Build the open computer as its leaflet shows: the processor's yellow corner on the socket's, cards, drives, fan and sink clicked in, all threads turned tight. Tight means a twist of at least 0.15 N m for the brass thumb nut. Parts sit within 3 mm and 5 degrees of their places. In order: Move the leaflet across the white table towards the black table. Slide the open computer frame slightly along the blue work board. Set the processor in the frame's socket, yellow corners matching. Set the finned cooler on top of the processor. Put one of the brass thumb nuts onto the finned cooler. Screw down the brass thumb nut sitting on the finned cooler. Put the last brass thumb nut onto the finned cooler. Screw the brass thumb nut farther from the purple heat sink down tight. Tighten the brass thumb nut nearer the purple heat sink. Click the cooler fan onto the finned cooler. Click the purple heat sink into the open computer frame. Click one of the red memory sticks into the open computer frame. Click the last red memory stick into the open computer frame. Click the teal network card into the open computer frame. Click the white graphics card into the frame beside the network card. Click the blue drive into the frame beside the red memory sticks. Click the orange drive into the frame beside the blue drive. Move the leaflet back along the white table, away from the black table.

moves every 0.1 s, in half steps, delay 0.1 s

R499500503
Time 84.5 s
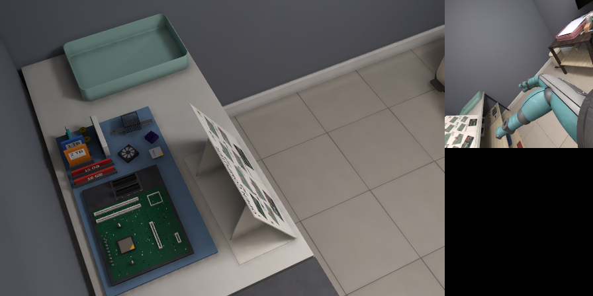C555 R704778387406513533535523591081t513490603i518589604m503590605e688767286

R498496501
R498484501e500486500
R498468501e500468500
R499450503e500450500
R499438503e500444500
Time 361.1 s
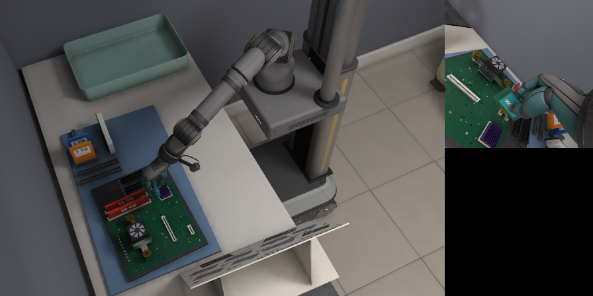C555 R448815435492600496411491456005t513529604i519548605m505546605e525748507

R613530399504496489500
R597534414504498489500
R578536431
R552536455502500494500t499516494
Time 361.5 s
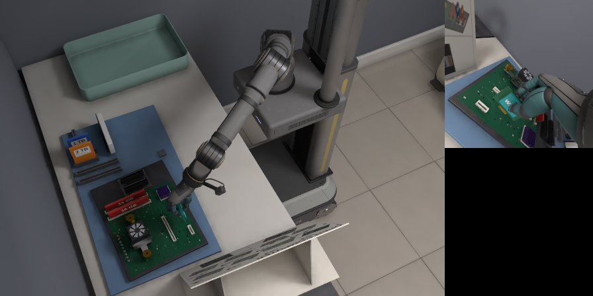C555 R468822418499600499411498455005t513529604i519548605m505546605e531758498

R530532475
R512522490
hold
hold
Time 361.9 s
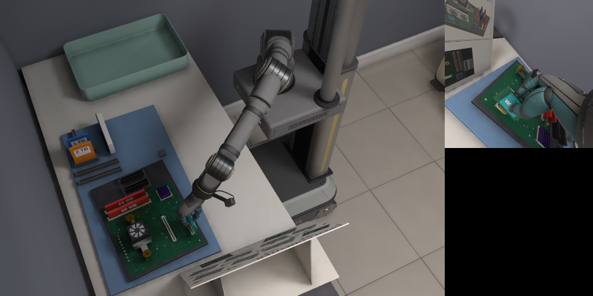C555 R472826415500600500411500454005t513529604i519548605m505546605e532762496

hold
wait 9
R499498502497496509500
R501500504491492518500
R501500504489488526500t499516494i499495498m499490494
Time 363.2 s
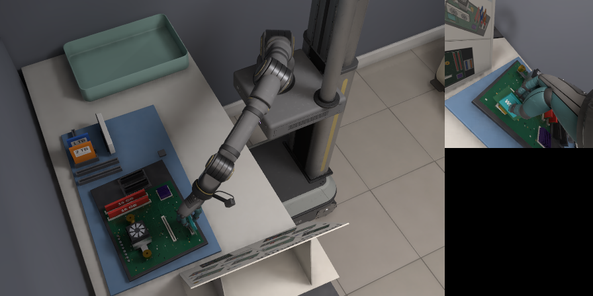C555 R472826415498600499411497454005t513529604i519548605m505546605e534761496

R503500503487488525500
R501498503490490522500
R501498503492494516500
hold
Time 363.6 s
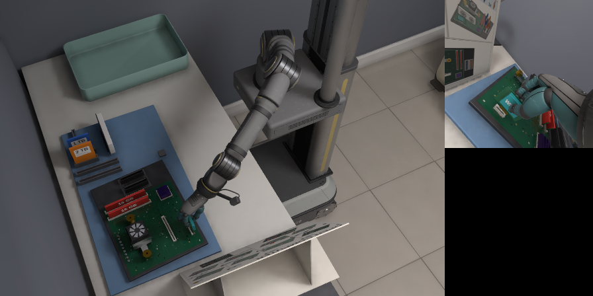C555 R472826415485598492416483449005t513529604i519548605m503545604e541759497

hold
hold
hold
hold
Rt498516494m501491496
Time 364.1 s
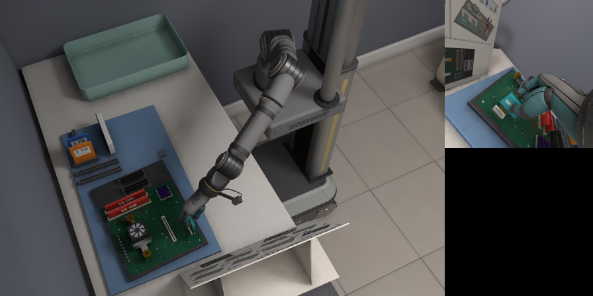C555 R472826415482598490417479449005t513529604i519548605m503545604e542759497

hold
hold
hold
R499500502499498496500
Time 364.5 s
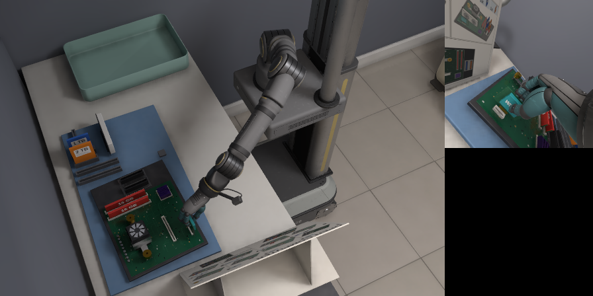C555 R472826415482598490417480449005t512529604i519547605m505546605e542759497

R499504502499496491500
R497508501
R497510501498498493500
R499514502499498497500
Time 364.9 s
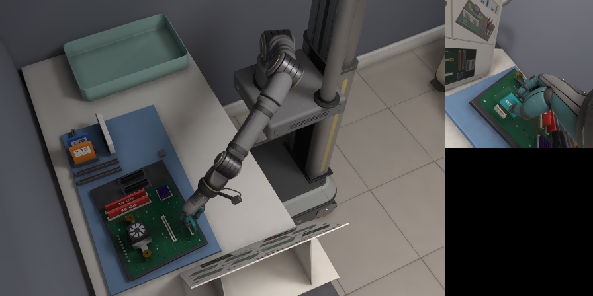C555 R472827415485598490417482447005t512529604i519547605m505546605e540758497

R499514502
hold
hold
hold
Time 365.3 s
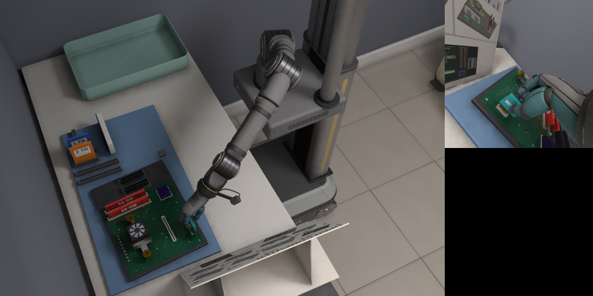C555 R472829415486598489417483447005t512529604i519547605m505546605e539759497

hold
R499502502t501528487i499489496m499485491
R499504502t505541474i497482491m498478485
R497510501t507544468i496479489m498476482
R497518501
R497524501
R497530501
